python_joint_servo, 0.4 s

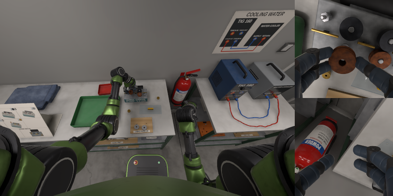R joints -7 -18 134 -42 -72 -112, 462 -258 1041, 45 -4 -89, -49 82 -29, 27, tips 0 -23 145, 12 22 147, -12 22 146. L joints -2 29 75 35 -91 110, 651 141 975, -1 5 -100, 23 -97 -5, 30, tips 0 23 144, 12 -23 146, -12 -24 146. Torso joints 731. Base. Head 0 57. Camera 104 0 1724, 54 0 -84, 0 -100 0
right.servo_j([-0.125, -0.313, 2.336, -0.741, -1.253, -1.952])
right.gripper.move(0.027)
right.move_thumb(0.000, -0.023, 0.145)
right.move_index(0.012, 0.022, 0.147)
right.move_middle(-0.012, 0.022, 0.146)
left.servo_j([-0.040, 0.499, 1.301, 0.618, -1.590, 1.925])
left.gripper.move(0.030)
left.move_thumb(0.000, 0.023, 0.144)
left.move_index(0.012, -0.023, 0.146)
left.move_middle(-0.012, -0.024, 0.146)
torso.move(0.731)
base.move(0.000, 0.000, 0.000)
head.move(0.001, 0.996)

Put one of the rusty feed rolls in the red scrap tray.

left.servo_j([-0.039, 0.503, 1.321, 0.619, -1.610, 1.938])
left.gripper.move(0.015)
left.move_thumb(0.000, 0.003, 0.136)
left.move_index(0.012, -0.004, 0.139)
left.move_middle(-0.012, -0.007, 0.141)
head.move(-0.002, 0.994)
